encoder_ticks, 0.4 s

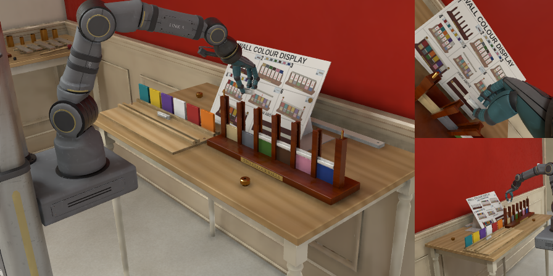R joints 54 14 34 96 1 35 -24, 525 -175 986, 0 -11 -99, 100 -3 0, 11, tips 13 27 104, 19 51 105, 3 52 105. Torso joints 469. Base. Camera -429 -1205 1461, 56 72 -41, 78 -63 -5
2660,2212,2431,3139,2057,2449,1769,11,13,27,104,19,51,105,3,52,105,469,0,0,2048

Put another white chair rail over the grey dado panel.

2674,2238,2424,3151,2062,2415,1738,0,16,50,95,17,37,100,4,43,101,469,0,0,2048
